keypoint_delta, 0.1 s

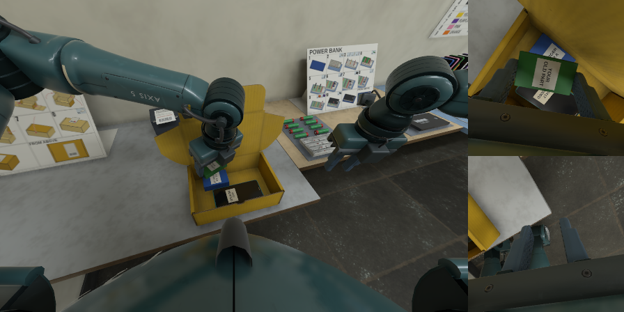R 261 296 254, 1 99 14, 100 -1 -2, 35. L -58 318 277, -21 95 23, 76 1 65, 70. Base. Head 0 46. Camera 437, 0 72 70, 100 0 0

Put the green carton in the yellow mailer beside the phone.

R500500500500499500500500500 L552505517532499487511501538
